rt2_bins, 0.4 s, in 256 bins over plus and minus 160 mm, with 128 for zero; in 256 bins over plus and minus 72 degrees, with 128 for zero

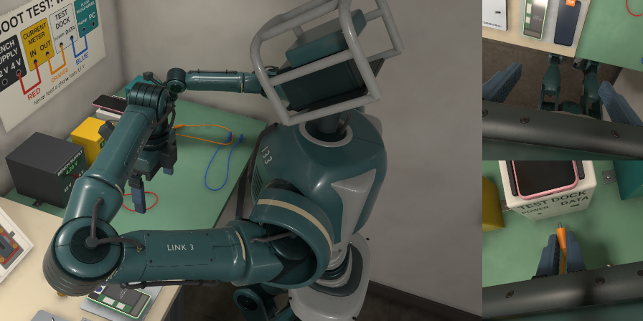R 627 -369 73, 52 -1 -86, 0 -100 1, 11. L 327 131 322, 0 0 -100, 0 -100 0, 110. Base. Camera -5 700 970, 20 -73 -65, -94 -33 8

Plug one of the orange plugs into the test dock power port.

0 131 136 125 128 128 127 255 128 128 128 128 128 128 0 128 128 128
